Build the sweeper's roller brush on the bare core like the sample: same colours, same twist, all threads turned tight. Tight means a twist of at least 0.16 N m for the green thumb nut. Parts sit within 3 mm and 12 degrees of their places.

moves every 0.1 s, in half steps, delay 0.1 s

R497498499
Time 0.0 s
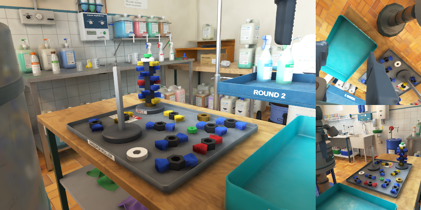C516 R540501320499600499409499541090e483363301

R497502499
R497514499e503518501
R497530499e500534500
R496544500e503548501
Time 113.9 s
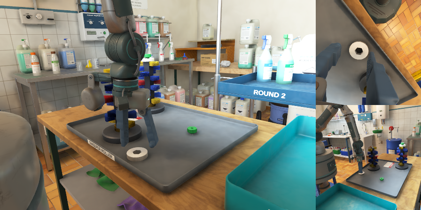C516 R474566383492600502403492525067e466411356

R498526499
R499516498
hold
R499500498
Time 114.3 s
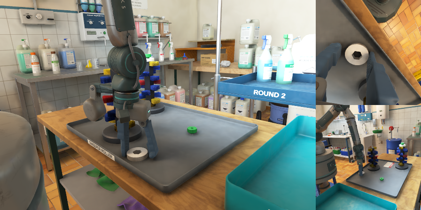C516 R473573383492600502404491525067e468416360

hold
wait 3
R498498501
hold
R498498499
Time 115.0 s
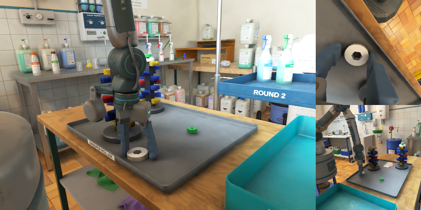C516 R473573383492600502404491525067e468416360

hold
hold
R499498498500500500460
R499498498500500500460
R499498498500500500460
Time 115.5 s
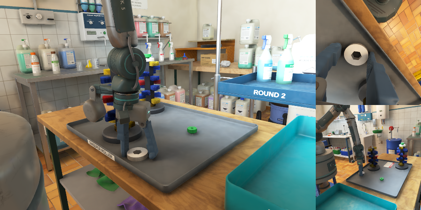C516 R473573383492600502404491525065e468416360

R499498498500500500490
R498494499500500500490
R498472499500498500490
R498444499
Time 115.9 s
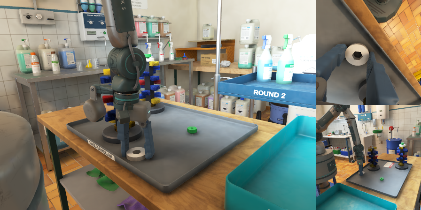C516 R473573383492600502404491525056e468416360

R496416499502490500500
R492398502502478500500
R489388507500468500500
R486386511500464500500
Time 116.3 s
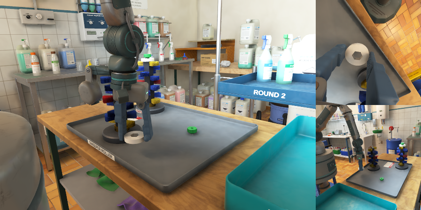C516 R473558383492600503402492517056e463404352

R485386512500462500500
R485386515500462500500
R484386518500464500500
R482390522500464500500
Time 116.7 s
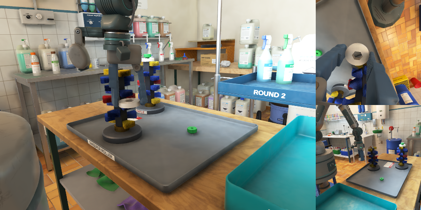C516 R470535386492600501401492491056e455390338

R481402531500470500500
R482414545498474502500
R484426566498472501500
R488438584498466499500
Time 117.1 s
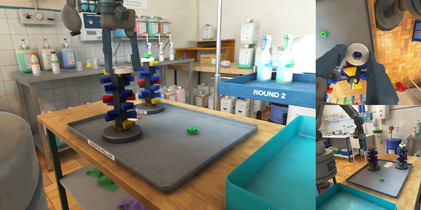C516 R467514393492600499405492469056e448384329

R490448593500464500500
R494456590500466500500
R497466569500472500500
R498478546500480500500
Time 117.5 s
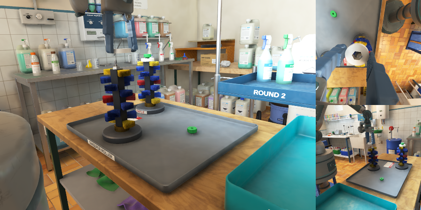C516 R465503411493600495415491447056e447387337

R498488520
hold
hold
hold
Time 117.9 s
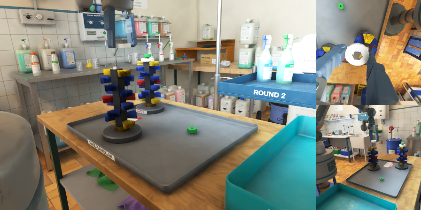C516 R465500418493600494420491440056e447390340

hold
hold
R490510490500498500500
R480524483
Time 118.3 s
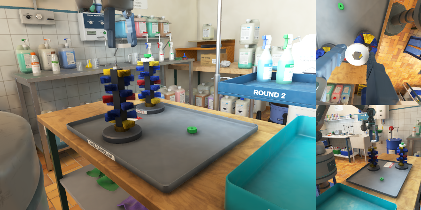C516 R465501418493600495420491440056e447390340

R476534479
R477536480
R485538486
R493538492
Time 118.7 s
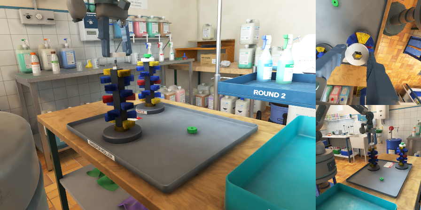C516 R460508414493600494421491440056e445390340

R498532496
R500524497
R500516497
R500514497
